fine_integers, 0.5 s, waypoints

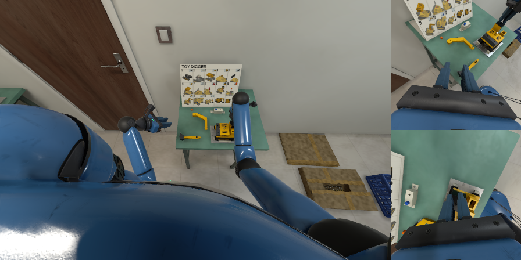R 597 -105 124, 15 -15 -98, -72 -69 0, 13. L 441 282 183, 63 -44 -64, -57 -82 0, 29. Base. Camera 94 18 805, 48 13 -87, 27 -96 0
59694,-10457,12436,27988,-12002,2988,1326,44127,28198,18273,25144,-7913,11716,2906,0,0,0

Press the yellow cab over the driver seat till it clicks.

59724,-10464,11221,27985,-12003,2993,1326,44132,28196,18271,25144,-7914,11717,2906,-1,-5,2
